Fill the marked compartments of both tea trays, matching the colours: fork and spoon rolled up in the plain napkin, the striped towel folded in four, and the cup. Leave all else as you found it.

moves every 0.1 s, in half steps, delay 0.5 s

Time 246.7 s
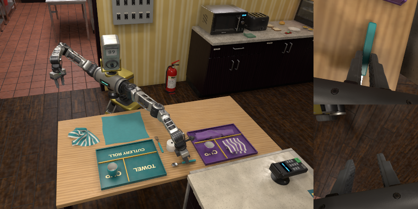C536 R326756648500600500447500415040e317711718 L557793503536593499527488404013e511748571

L463472521504508500500
L449474528506510499500
L437476531507514501500e530502533
L432478534507516501500e526504529
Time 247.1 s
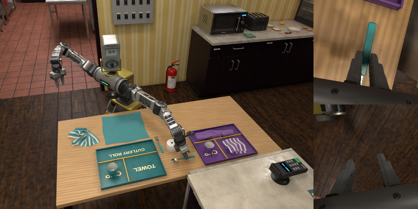C536 R326756648500600500447500415040e317711718 L555786505536593499527489404013e514747573

L433478535508516502500e519504521
L432478534508516502500
L434478533507514501500
L437480531507514501500
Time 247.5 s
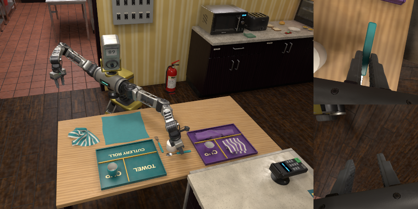C536 R326756648500600500447500415040e317711718 L543780511536593499518493402013e520746580

Re500500500 L442482528505514502500e506480510
L444482527505512502500e505464513
L440480529507512501500e501456511
L447482525505512502500e499462507
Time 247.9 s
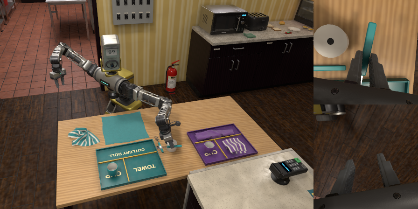C536 R326756648500600500447500415040e317711718 L530775518536593500508497400013e524747585

L461488517504510500500e498478501
L478492510e499486503
L490498503501502502500e499496498
Le500502500
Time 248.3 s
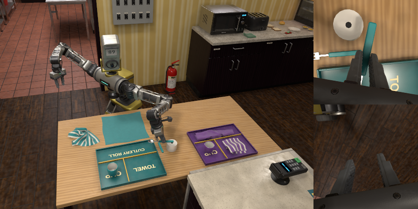C536 R326756648500600500447500415040e317711718 L516770524536593500496502400013e525741587

hold
hold
hold
L497502499497500502500
